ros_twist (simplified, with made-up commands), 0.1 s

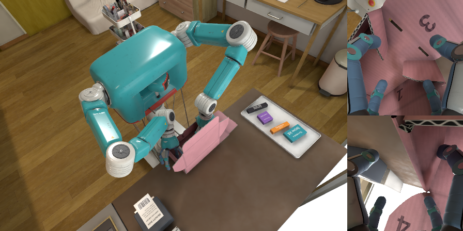R 394 -175 840, 56 -43 -71, 75 62 22, 91, tips 0 -52 123, 59 0 123, 0 52 123, -52 0 123. L 385 53 838, 0 -1 -100, 4 100 -1, 86, tips 0 50 123, 49 0 123, 0 -49 123, -49 0 123. Base. Camera 741 -309 1739, -49 28 -82, 66 74 -14

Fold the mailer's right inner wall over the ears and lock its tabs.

right_twist: {linear: {x: -0.003, y: -0.004, z: 0.002}, angular: {x: 0.09, y: -0.05, z: -0.13}}
right_gripper: {position: 0.092}
right_thumb: {thumb_x: 0.000, thumb_y: 0.000, thumb_z: 0.000}
right_index: {index_x: -0.014, index_y: 0.000, index_z: 0.001}
right_middle: {middle_x: 0.000, middle_y: 0.000, middle_z: 0.000}
right_ring: {ring_x: 0.000, ring_y: 0.000, ring_z: 0.000}
left_twist: {linear: {x: 0.000, y: 0.000, z: 0.000}, angular: {x: 0.00, y: 0.00, z: 0.00}}
left_gripper: {position: 0.086}
left_thumb: {thumb_x: 0.000, thumb_y: 0.000, thumb_z: 0.000}
left_index: {index_x: 0.000, index_y: 0.000, index_z: 0.000}
left_middle: {middle_x: 0.000, middle_y: 0.000, middle_z: 0.000}
left_ring: {ring_x: -0.013, ring_y: 0.000, ring_z: -0.009}
cmd_vel: {linear: {x: 0.000, y: 0.000}, angular: {z: 0.00}}
